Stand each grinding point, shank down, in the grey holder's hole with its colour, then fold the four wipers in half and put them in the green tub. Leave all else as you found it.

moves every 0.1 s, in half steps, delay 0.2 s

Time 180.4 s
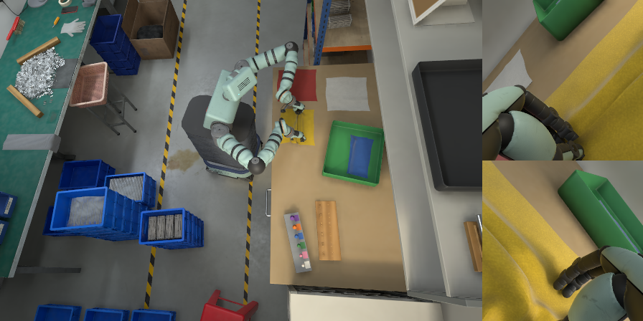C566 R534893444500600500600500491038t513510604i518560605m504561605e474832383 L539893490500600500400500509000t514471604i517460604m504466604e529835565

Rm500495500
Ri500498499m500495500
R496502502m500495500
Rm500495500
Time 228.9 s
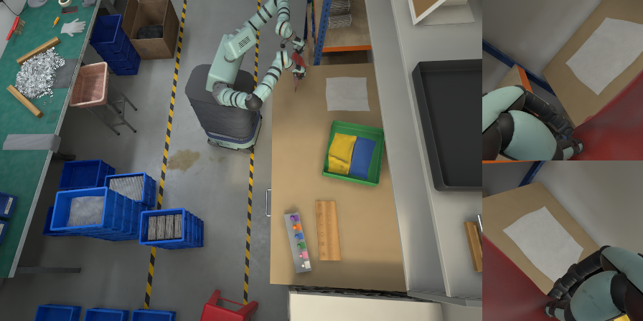C566 R539846522499600500600501491000t513533604i518543603m504541606e474810463 L543846568500600500400500508000t517467603i518456604m503462605e518813645

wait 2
B502497500
B505490500
L498498496 B510481500
B514473500
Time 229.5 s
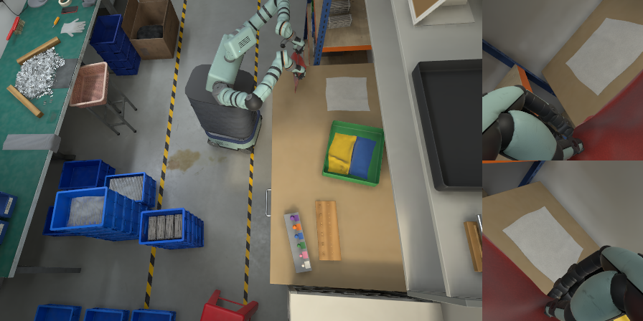C566 R540846521499600500600501491000t513533604i518543603m504541606e474810461 L543846567500600500400500508000t517467603i518456604m503462605e518813643

B518466500
B522460500
B525454500
B528449500
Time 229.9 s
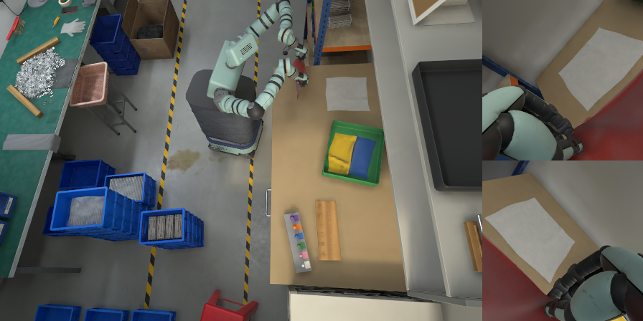C566 R543846504499600500600501491000t513533604i518543603m504541606e477810444 L546846550500600500400500508000t517467603i518456604m503462605e522813626

B530445500
B531442500
B531441500
B532441500
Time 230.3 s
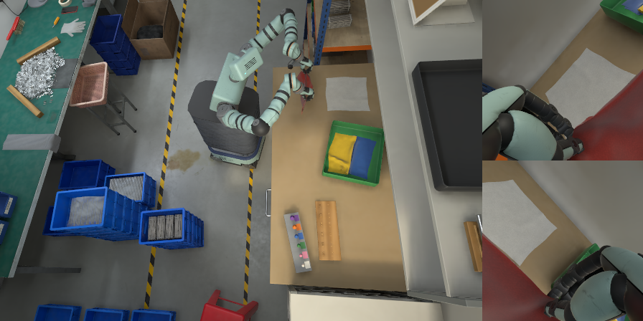C566 R549846477499600500600501491000t513533604i518543603m504541606e483810418 L552846523500600500400500508000t517467603i518456604m503462605e527813599

B531442500
B530445500
B528448500
B526452500
